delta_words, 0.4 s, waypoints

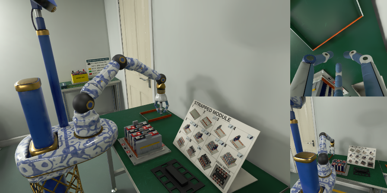R 90 576 1253, -1 100 -2, 79 0 -62, 32, tips 0 -24 146, 20 12 146, -21 12 146. Base. Camera 665, -2 34 94, 100 6 0

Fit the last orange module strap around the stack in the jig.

R left 7 down 35 away 48 cw 26 tipright 1 open 1t500500500i500500500m500500500 B500500500
